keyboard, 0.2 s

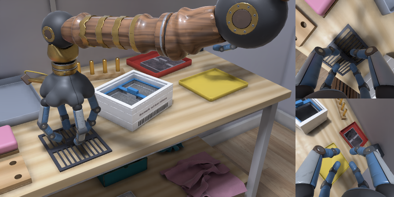R 223 364 1066, -56 75 35, 61 8 79, 50, tips 0 -34 179, 35 0 179, 0 35 179, -34 0 179. L -201 501 699, -3 100 2, -56 -3 83, 55, tips 0 37 179, 37 0 179, 0 -37 179, -37 0 179. Base. Camera 544, 0 49 87, 100 0 0

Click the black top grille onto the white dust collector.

L> f14 k1 l1 x1
